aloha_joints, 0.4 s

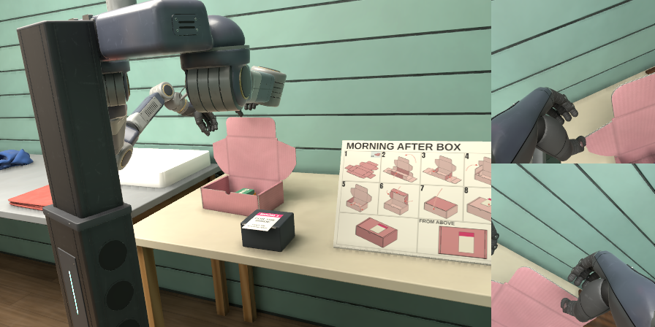R joints -28 84 -72 45 22 -71 66, 607 247 337, 34 6 -94, 93 16 34, 30, tips 15 24 125, 21 69 125, 4 69 126, -13 70 121, -27 72 109. L joints 61 48 -39 81 51 -68 4, 593 420 256, 28 -29 -92, -95 -25 -21, 35, tips 15 -22 124, 21 -72 125, 4 -72 125, -12 -72 121, -27 -74 109. Torso joints 640. Base. Camera -463 -807 532, 68 68 -25, 69 -72 -8
[1.066, 0.831, -0.687, 1.414, 0.888, -1.181, 0.069, 0.36, 0.015, -0.022, 0.124, 0.021, -0.072, 0.125, 0.004, -0.072, 0.125, -0.012, -0.072, 0.121, -0.027, -0.074, 0.109, -0.492, 1.474, -1.262, 0.780, 0.391, -1.239, 1.156, 0.31, 0.015, 0.024, 0.125, 0.021, 0.069, 0.125, 0.004, 0.069, 0.126, -0.013, 0.070, 0.121, -0.027, 0.072, 0.109, 0.640, 0.000, 0.000, 0.000]

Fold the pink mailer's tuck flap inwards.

[1.049, 0.837, -0.718, 1.419, 0.898, -1.169, 0.087, 0.36, 0.015, -0.022, 0.124, 0.021, -0.072, 0.125, 0.004, -0.071, 0.125, -0.012, -0.072, 0.122, -0.027, -0.074, 0.109, -0.442, 1.461, -1.262, 0.852, 0.377, -1.286, 1.178, 0.31, 0.015, 0.025, 0.124, 0.022, 0.070, 0.126, 0.004, 0.069, 0.126, -0.012, 0.070, 0.122, -0.027, 0.072, 0.109, 0.640, 0.005, 0.001, 0.023]
